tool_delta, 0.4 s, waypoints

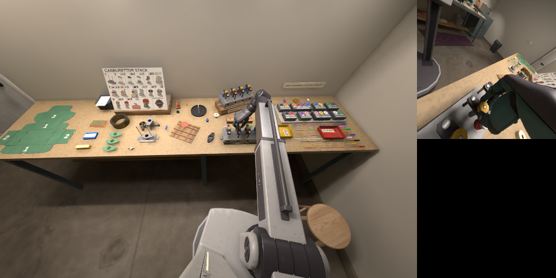R 205 704 592, 0 100 -1, -95 0 -32, 17, tips 14 31 121, 24 62 123, 6 63 123, -8 30 75, -17 31 67. Base. Camera 1678, 0 82 58, 100 0 0

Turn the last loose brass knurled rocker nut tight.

R500501500499500596485t503519493i498489497m499490496r500498494l502499493 B500500500
